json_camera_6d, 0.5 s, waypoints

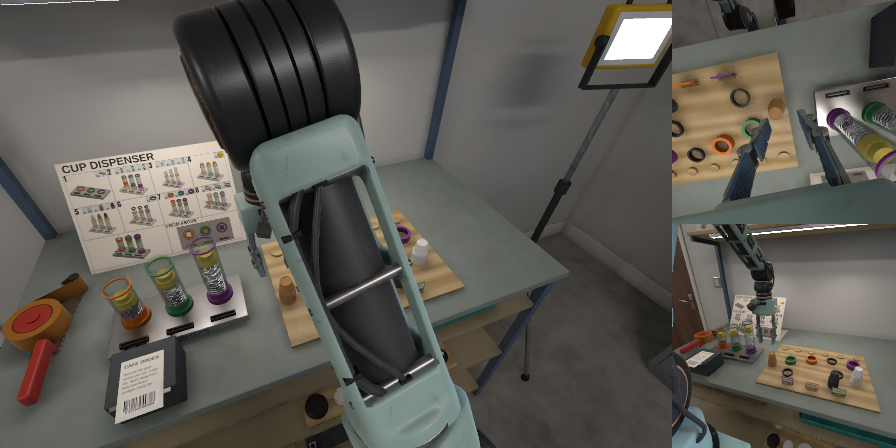R -137 85 724, 0 76 65, -90 28 -33, 49. Base. Camera 691, 0 -76 -65
{"arm": {"position": [-0.137, 0.085, 0.724], "rotation": [0.435, 0.584, -0.685, -0.900, 0.281, -0.332], "gripper": 0.049}, "base": [0.000, 0.000, 0.000]}

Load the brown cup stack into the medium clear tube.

{"arm": {"position": [-0.119, 0.095, 0.747], "rotation": [0.434, 0.583, -0.686, -0.901, 0.284, -0.329], "gripper": 0.049}, "base": [0.000, 0.000, 0.000]}
